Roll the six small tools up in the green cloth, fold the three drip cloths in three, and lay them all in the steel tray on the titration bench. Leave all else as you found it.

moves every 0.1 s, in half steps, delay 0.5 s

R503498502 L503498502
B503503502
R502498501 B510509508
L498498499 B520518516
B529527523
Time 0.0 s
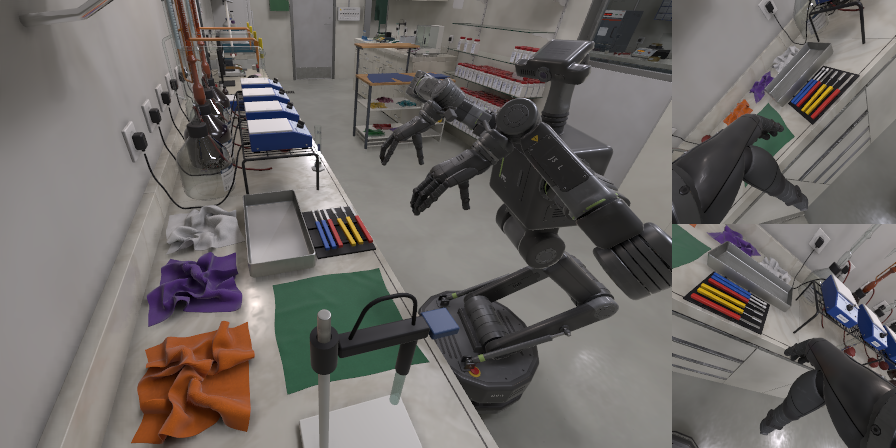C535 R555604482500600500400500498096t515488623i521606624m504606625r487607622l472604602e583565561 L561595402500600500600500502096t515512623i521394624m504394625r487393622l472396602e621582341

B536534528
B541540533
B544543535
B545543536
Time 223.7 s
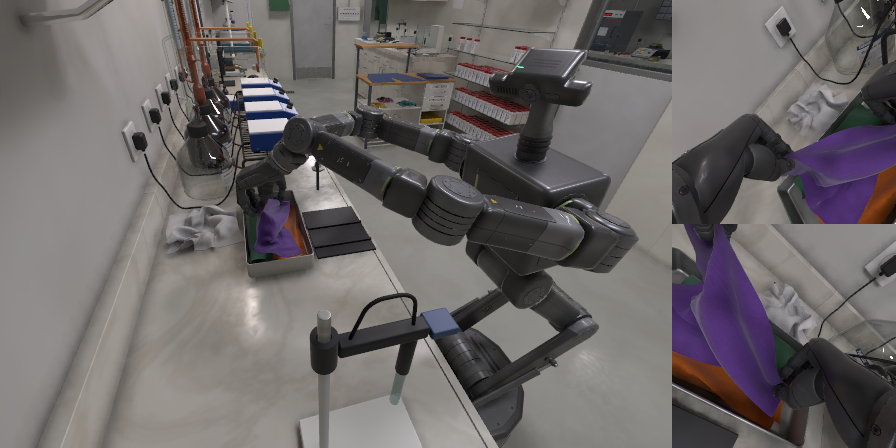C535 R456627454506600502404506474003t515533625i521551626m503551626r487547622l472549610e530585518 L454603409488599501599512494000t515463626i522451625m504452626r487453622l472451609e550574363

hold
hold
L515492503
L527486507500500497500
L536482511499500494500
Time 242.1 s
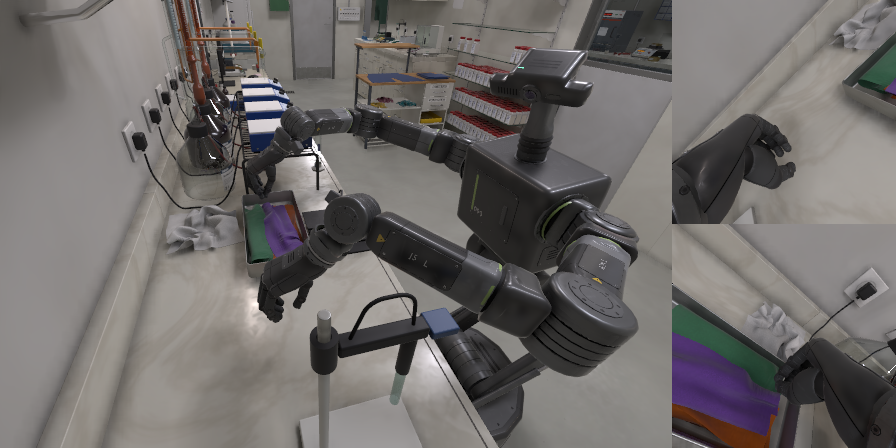C535 R449616449495600499404495474000t515542624i521551626m504549624r487548622l473549609e528582514 L480614347499600500600501509016t515468624i521438625m504438625r487437622l473435610e574580310

hold
hold
hold
Rt500503499
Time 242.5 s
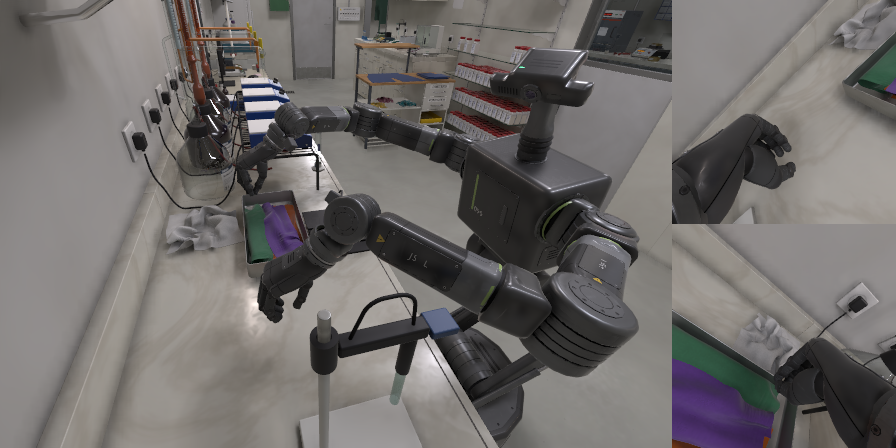C535 R444612446490600498404490474000t515541624i521551626m504549625r487551622l473553609e527580510 L480615347499600500600501509016t515468624i521438625m504438625r487437622l473435610e574580310

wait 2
R515504506499500502500
R526508511498500503500
R534512517498500506500
R539516518500500507500
R537518517498500506500
R534518514498500506500
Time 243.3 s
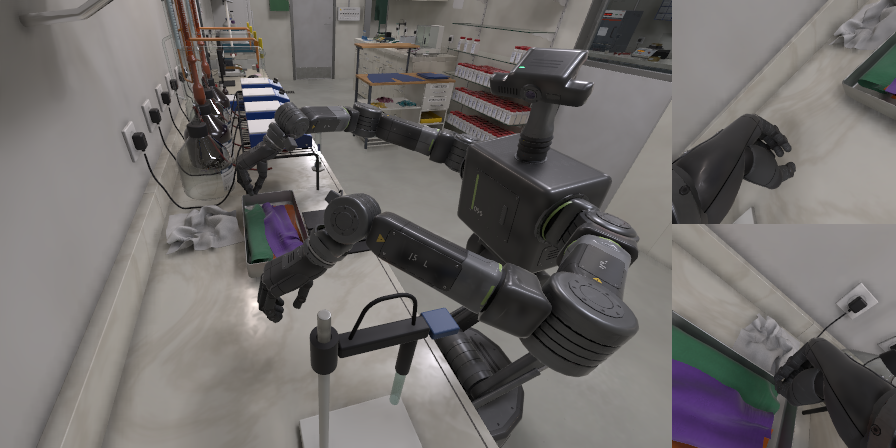C535 R445612446490599498404490474000t515541624i521551626m504549625r487551622l473553609e527580510 L480615347499600500600501509016t515468624i521438625m504438625r487437622l473435610e574580310

R527522510499500504500
R523524506498500503500
R520526507498500503500
R517524507
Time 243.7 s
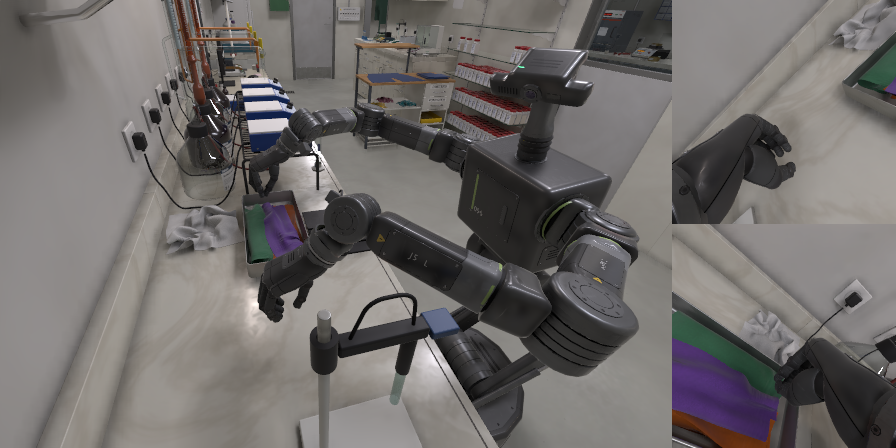C535 R452616450485599497405485474000t515541624i521551626m504549625r487551622l473553609e530583518 L480614347499600500600501509016t515468624i521438625m504438625r487437622l473435610e574580310

R513524502500500503500
R509520501
R507518500t501504499
R503516500
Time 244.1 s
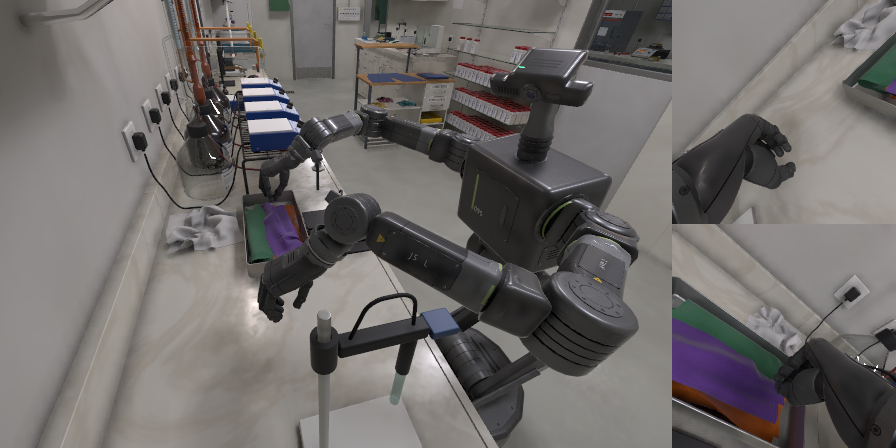C535 R456620452482598495405482475000t515541624i521551626m504549625r487551622l473553609e534586525 L480614347499600500600501509016t515468624i521438625m504438625r487437622l473435610e574580311

R500514500
R503512500t500503499
R503508500t501505498i500495498r500496500l500496500
R503504500t501507498i500494498
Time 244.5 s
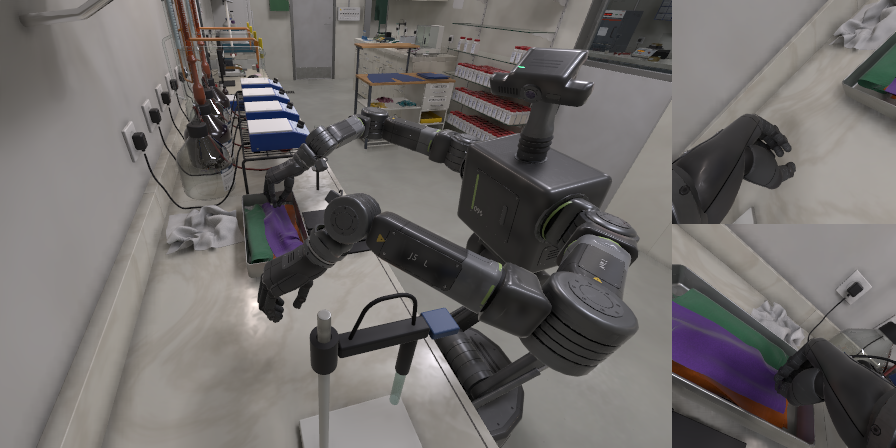C535 R459626453480598495405480475000t515541624i521551626m504549625r487551622l473553609e536588527 L480615347499600500600501509016t515468624i521438625m504438625r487437622l473435610e574580311

R500500500t501505499i500497499m500501500r500499500l500499500
R497498498t500501500i499501500m500504500r500504500l499505500
R497496498t500493501i500510501m500510501r500508500l500512500
R497496498t500498500i500503499m500504500r500506500l500505500
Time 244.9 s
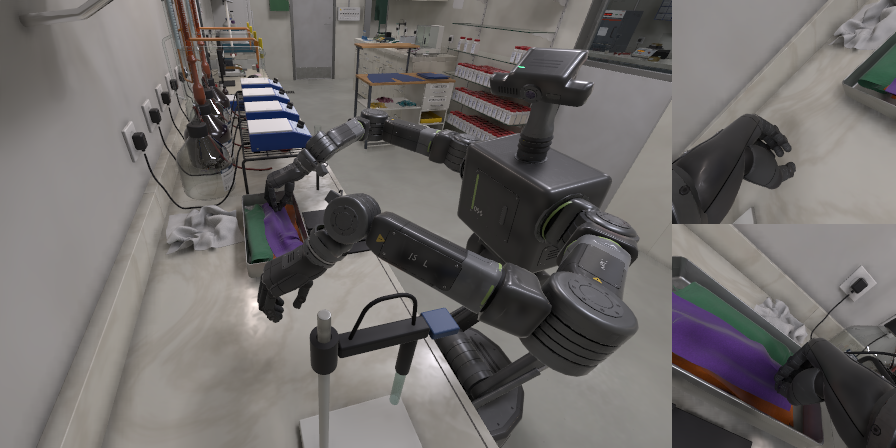C535 R459630453480598495405480475000t515541624i521551626m504549625r487551622l473553609e536590528 L480615347499600500600501509016t515468624i521438625m504438625r487437622l473435610e574580311

R497496498t500493500i500507499m500507500r500509500l501506500
R497496498t500498500i500501499m500501500r500504500l500502500
R497496498t500493500i500507500m500507500r500507500l500507500
R497496498t500497500i500503500m500503500r500502500l500504500
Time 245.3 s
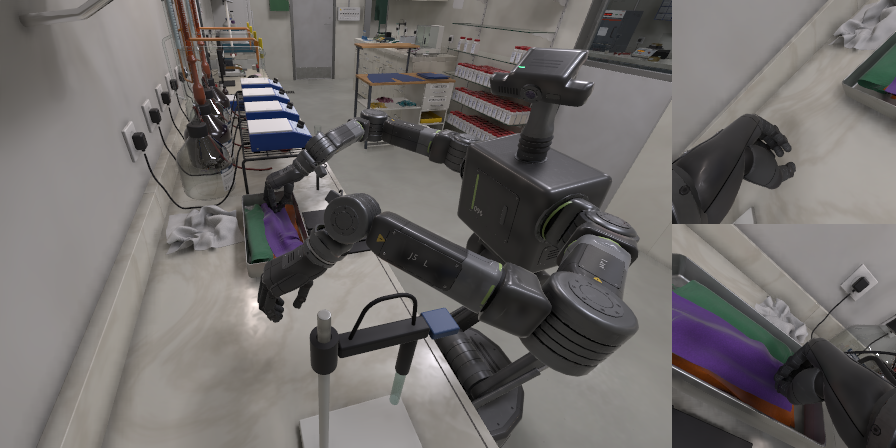C535 R458630453480598495405480475000t515541624i521552626m504551625r487551622l472553609e536590527 L480614347499600500600501509016t515468624i521438625m504438625r487437622l473435610e574580311

R497496498t500493500i500508500m500508500r500507500l500508500
R496496499t500498500i500502500m500502500r500502500l500502500
R496496499t501493500i500507500m500507500r500507500l500507500
R497496498t501497500i500502500m500502500r500503500l500502500
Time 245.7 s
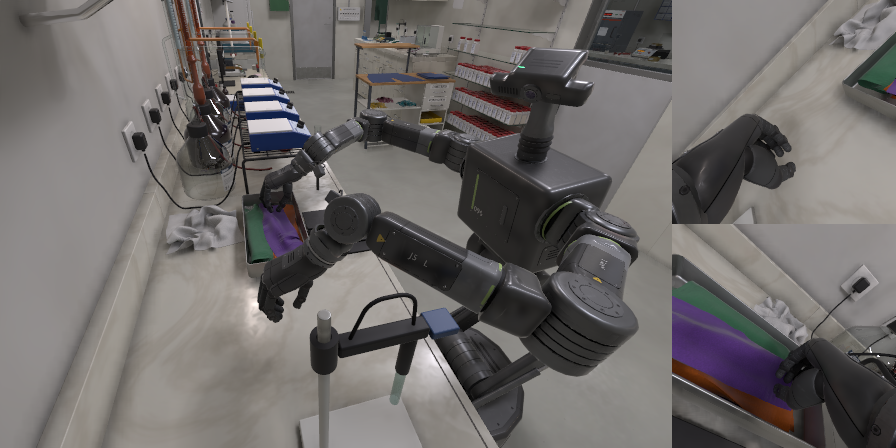C535 R457630452480598495405480475008t515535624i521558625m504558625r487559622l472560610e535590527 L480615347499600500600501509016t515468624i521438625m504438625r487437622l473435610e574580311

R497496498t500492500i500508500m500507500r500507500l500507500
R497496498t500498500i500503500m500502500r500502500l500502500
R497496498t500493500i500507500m500507500r500507500l500507499
R497496498t500498500i500502500m500502500r500502500l500502499
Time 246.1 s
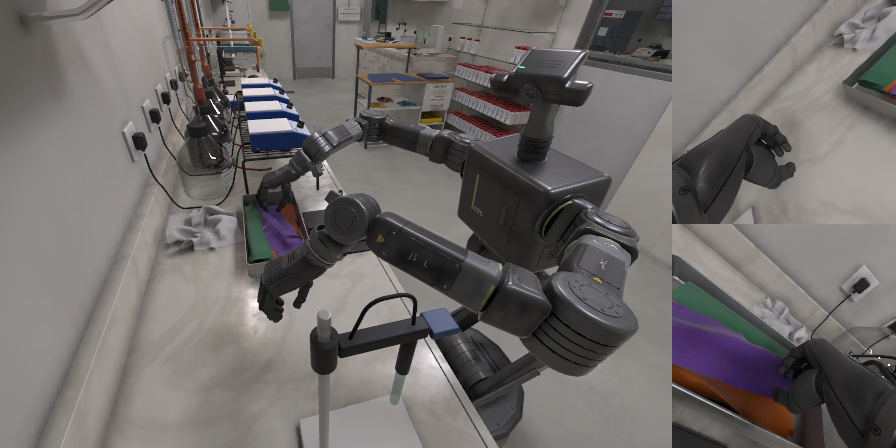C535 R456630452480598495405480475019t514530624i521564625m504564625r487564622l472567610e535590526 L480615347499600500600501509016t515468624i521438625m504438625r487437622l473435610e574580311

R497496498t500493500i500507500m500507500r500507500l500507500
R497494498t500494500i500506500m500506500r500506500l500506500
R497488498
R497482498
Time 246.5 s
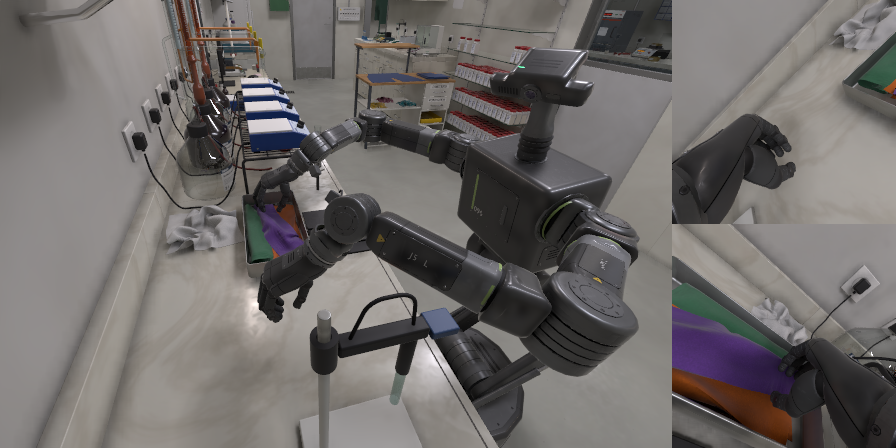C535 R455630452480598495405480475031t515524624i521570625m504570625r487570622l472572610e534590525 L480615347499600500600501509016t515468624i521438625m504438625r487437622l473435610e574580311

R498474499
R500466497
R498462496
R496464495t500502500i500498500m500497500r500497500l500497500
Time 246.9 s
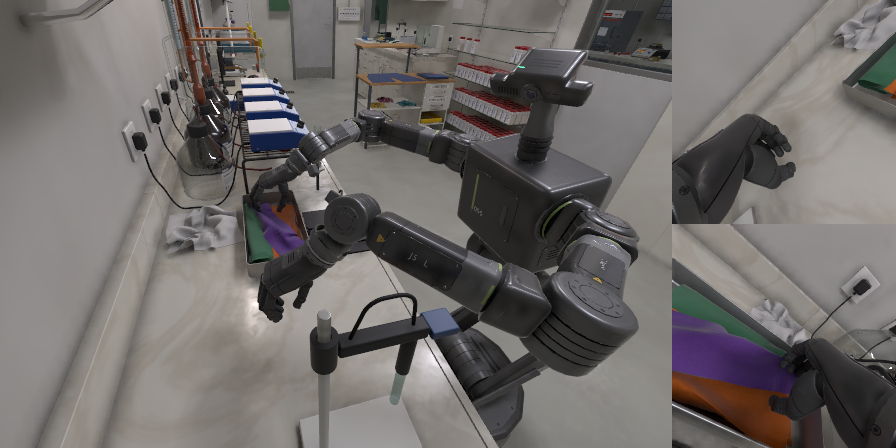C535 R453629451480598495405480475045t515517624i521577625m504578625r487578622l472580609e533590524 L480615347499600500600501509016t515468624i521438625m504438625r487437622l473435610e574580311

R489466492t500506500m500499500r500494500l500494500
R480466486t500503500m500498500r500498500l500497500
R473468483i499500500r500498500l500498500
R467470481t500505499i499498500m500498500r500497500l500497500e481480462
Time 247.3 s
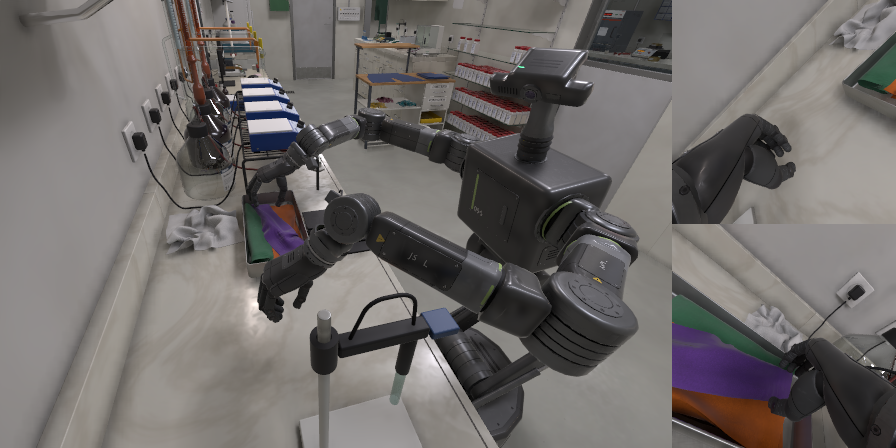C535 R452623451480598495405480475048t515516624i521578625m504579625r487579622l472581609e533588523 L480615347499600500600501509016t515468624i521438625m504438625r487437622l473435610e574580311

R470472481t500503500i500496500m500496500
R476478485m500495500
R489488492t500499500i500501500m501500500
Rt500505499i500499500m500499500
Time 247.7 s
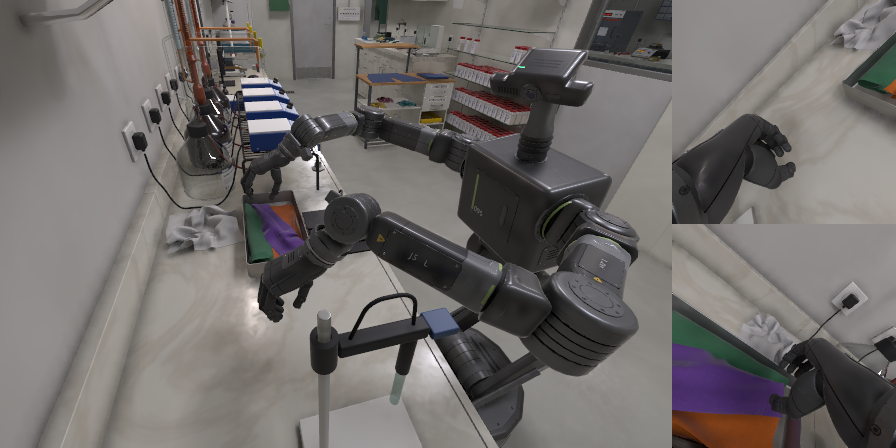C535 R449616448480598495405480475042t515520624i521576625m504577625r487575622l472577609e531585520 L480614347499600500600501509016t515468624i521438625m504438625r487437622l473435610e574580311

Rt500500501m500499500
Rt500501500i500499500m500499500
Rt500505499i500497500m500498500
R507504505t500499500i500499500m500499500
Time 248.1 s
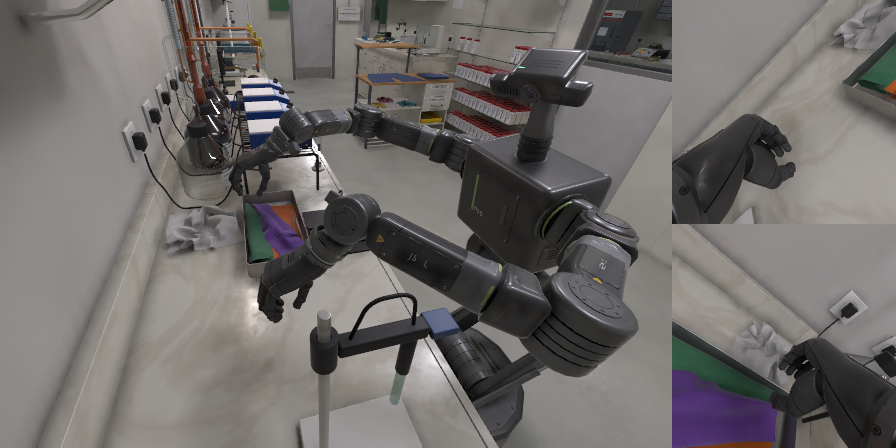C535 R442612445481598495405480475035t515522624i521573625m504572625r487572622l472574609e528582513 L480615347499600500600501509016t515468624i521438625m504438625r487437622l473435610e574580311

R511510508500500497500
R515516510501500496500
R516520512502500494500
R513522512502500494500
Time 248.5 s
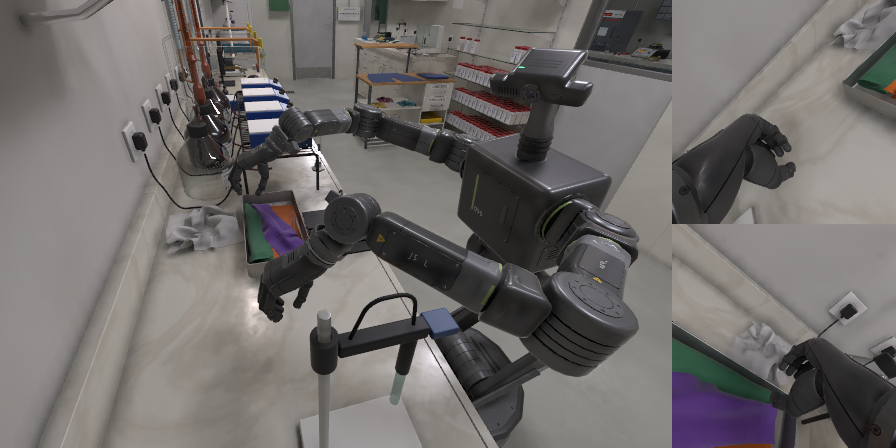C535 R442612445480598495405480475033t515524624i521572625m504572625r487572622l472574609e527582512 L480614347499600500600501509016t515468624i521438625m504438625r487437622l473435610e574580310

R511520508501500496500
R508520506
R505520503501500498500
R503522502
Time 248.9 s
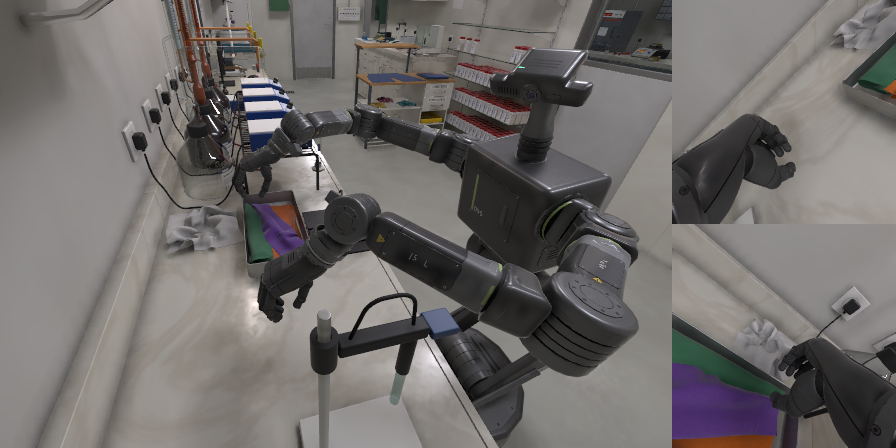C535 R444615447482598495405482475033t515523624i521571625m504571625r487572622l472574609e528583514 L480614347499600500600501509016t515468624i521438625m504438625r487437622l473435610e574580310

R504522501501500498500
R504522501
R502518501
R502514501
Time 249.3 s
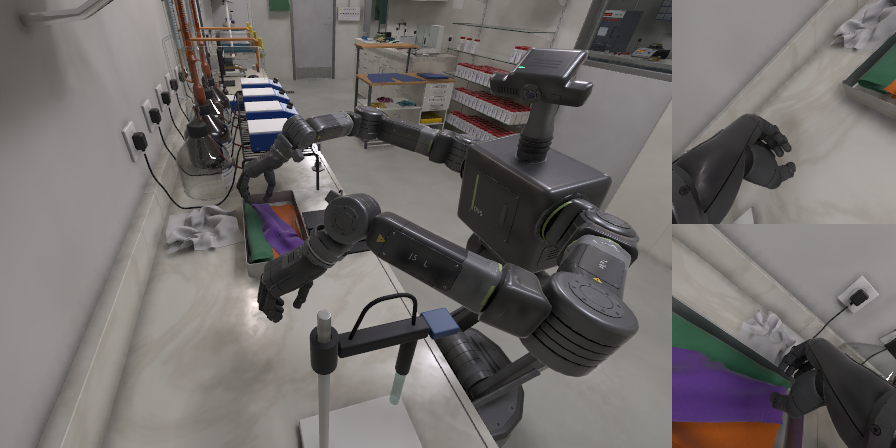C535 R446620448485599496405485474033t515523624i521571625m504571625r487572622l472574609e529584516 L480615347499600500600501509016t515468624i521438625m504438625r487437622l473435610e574580310

R503510500
hold
R503500500
hold
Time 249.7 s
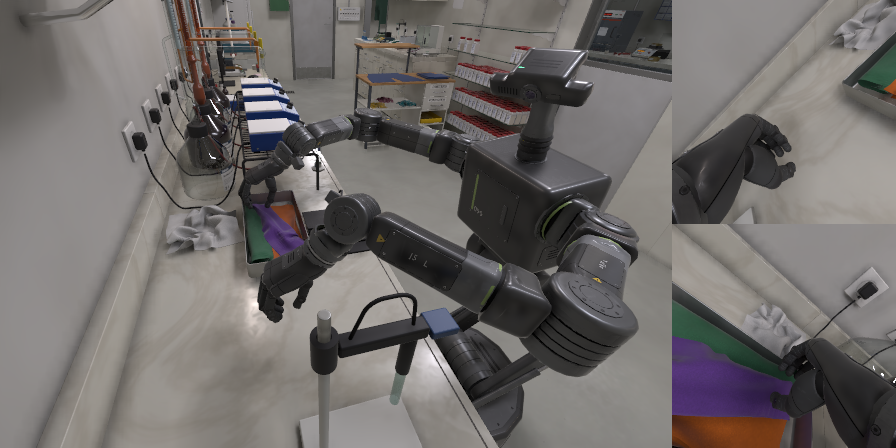C535 R447625449487599497404486474033t515523624i521571625m504571625r487572622l472574609e529586516 L480615347499600500600501509016t515468624i521438625m504438625r487437622l473435610e574580310

hold
R503496500500500497500t500503500i500499500m500498500r500497500l501497500
R503498500t500505500i500497500m500495500r500494500l501494500
R504498501501500498500l500495500
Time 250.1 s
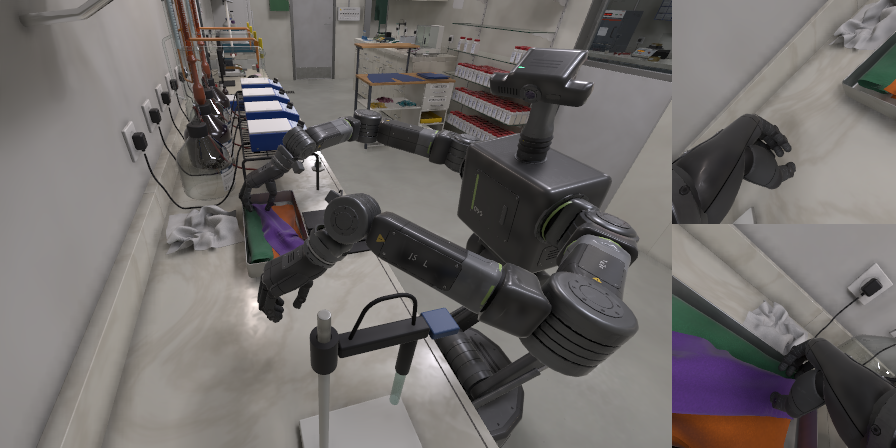C535 R446627449486599497404486474033t515523624i521571625m504571625r487572622l472574609e529588517 L480615347499600500600501509016t515468624i521438625m504438625r487437622l473435610e574580310

R504498501502500497500t500505500i500497500m500495500r500494500l500495500
R504498501t500504500i500497500m500495500r500494500l500495500
R504498501500500497500t500504500i500497500m500495500r500494500l500495500
R504500501500500497500t500504500i500497500m500495500r500494500l500495500
R504498501501500496500t500504500i500497500m500495500r500494500l500495500
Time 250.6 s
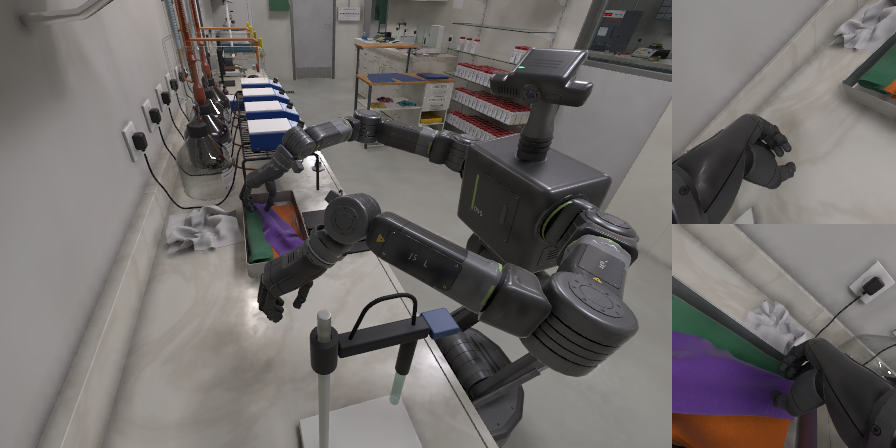C535 R447628449488599497404487474028t515526624i521570625m504568625r487568622l473570609e529588516 L480615347499600500600501509016t515468624i521438625m504438625r487437622l473435610e574580310

Rt500504500i500497500m500495500r500494500l500495500
R504498501501500498500t500505500i500497500m500495500r500494500l500495500
R506500499501500498500t500505500i500497501m500495500r500494500l500495500
R506500499501500498500t500505500i500497501m500495500r500494499l500495500
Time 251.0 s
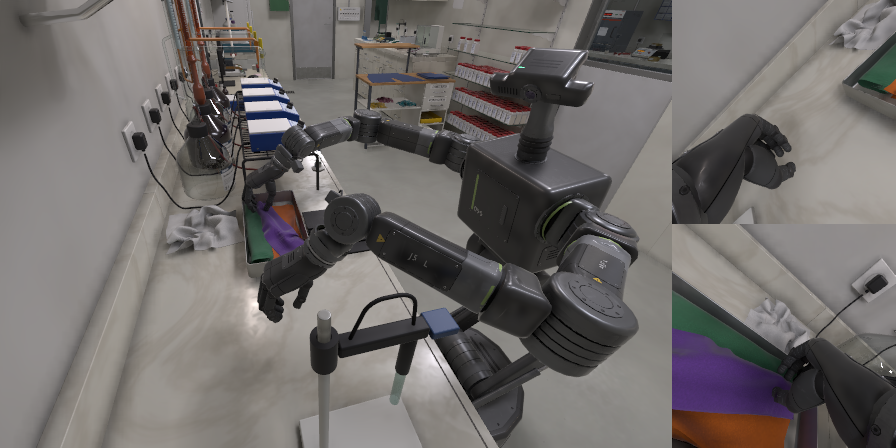C535 R447628449490599497404490474019t515530624i521566625m504563625r487562622l473564609e529587516 L480615347499600500600501509016t515468624i521438625m504438625r487437622l473435610e574580310

R504498501501500498500t500505500i500495500m500495500r501494499l500495500
Rt500506500i500493500m500494500l500495500
Rt500507500i500493500m500494500l500495500
Rt500508499i500493499m500494499
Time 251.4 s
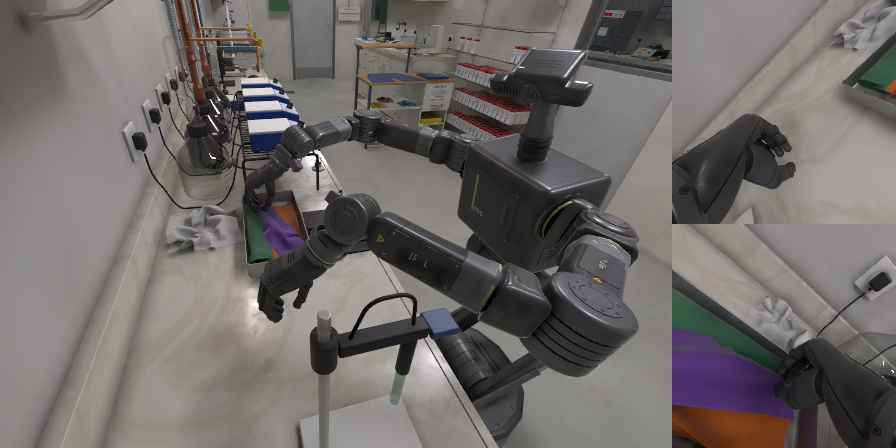C535 R448628449492600498404492474008t515536625i521562625m504556625r487553622l472557609e528587516 L480615347499600500600501509016t515468624i521438625m504438625r487437622l473435610e574580310

Rt500504498i500492498
Ri500491498
Rt500511498i500496499
Rt500517496i499495498m501495497
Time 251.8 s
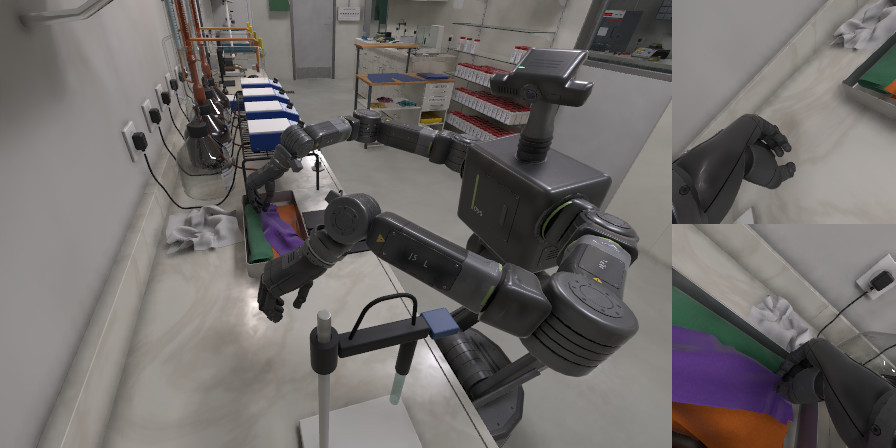C535 R448628449493600499404493474001t515539626i521557626m504552627r488547621l472551609e528587515 L480615347499600500600501509016t515468624i521438625m504438625r487437622l473435610e574580310

Rt500519496
Ri499493497
hold
R504498501
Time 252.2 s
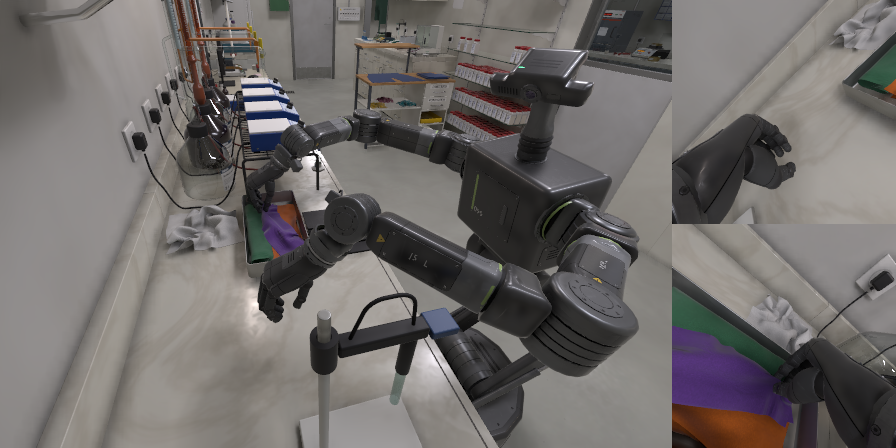C535 R448628449493600499404493474000t515537626i522553626m503549627r488547621l472548609e528587515 L480615347499600500600501509016t515468624i521438625m504438625r487437622l473435610e574580310

R510496503
R517494504500500497500
R518494506
R518494506
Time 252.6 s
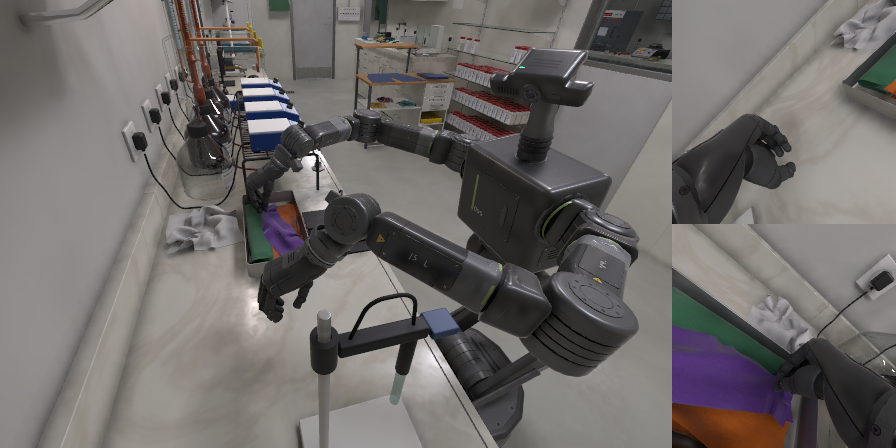C535 R448628449493600499404493474000t515540626i521556627m503551627r488547621l472548609e528587515 L480615347499600500600501509016t515468624i521438625m504438625r487437622l473435610e574580310

R518492506501500498500
R518490506
R517490504
R517488504501500498500
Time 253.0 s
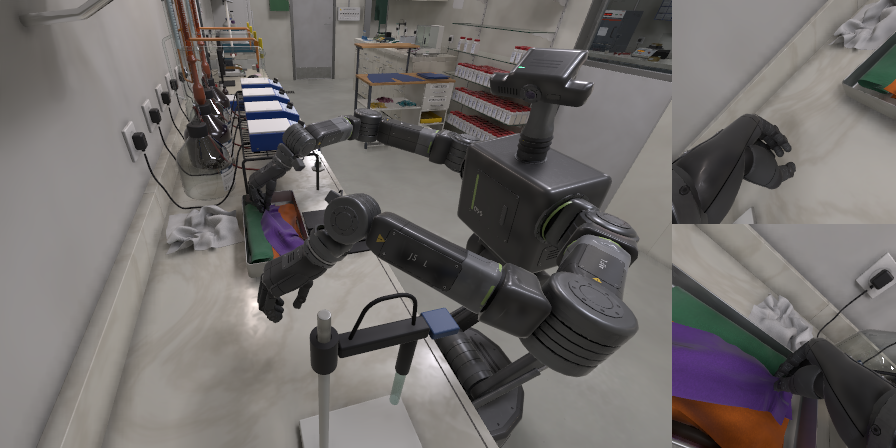C535 R450628450495600498404494474000t515540626i522555626m503551627r488547621l472548609e529587517 L480615347499600500600501509016t515468624i521438625m504438625r487437622l473435610e574580310

R517488504
R515488503
R515488503
R512490504
